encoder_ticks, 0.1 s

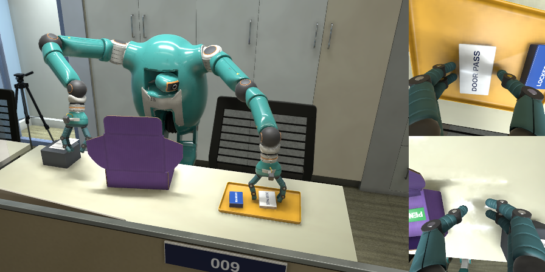R joints 109 68 -106 103 -100 51 -26, 563 -237 131, 34 3 -94, 0 -100 -3, 32, tips 0 -25 145, 12 24 147, -12 24 147. L joints 80 53 -78 23 -79 69 -100, 607 517 23, 7 4 -100, 6 -100 -3, 74, tips 0 46 145, 12 -46 146, -12 -45 147. Torso joints 451. Base. Camera 1747 441 762, -90 -13 -41, -15 99 2
3287,2826,841,3222,912,2629,1749,32,0,-25,145,12,24,147,-12,24,147,2955,2651,1161,2315,1146,2833,905,74,0,46,145,12,-46,146,-12,-45,147,451,0,0,2048

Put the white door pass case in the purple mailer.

3287,2825,841,3220,913,2628,1747,33,0,-25,145,12,24,146,-12,24,146,2968,2587,1171,2177,1158,2853,817,68,0,41,145,12,-41,146,-12,-40,147,451,0,0,2048
